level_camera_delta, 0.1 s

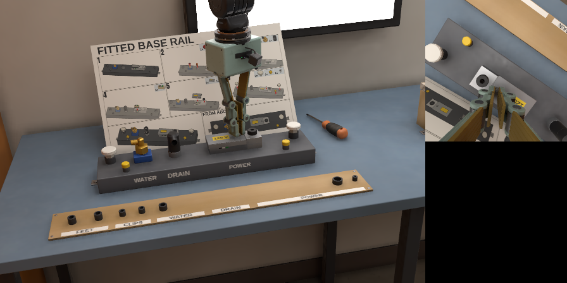R 27 577 1239, 0 100 1, -81 0 -59, 7. Base. Camera 677, -3 45 89, 100 6 0

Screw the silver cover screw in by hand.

R503500501499539499493 B500500500
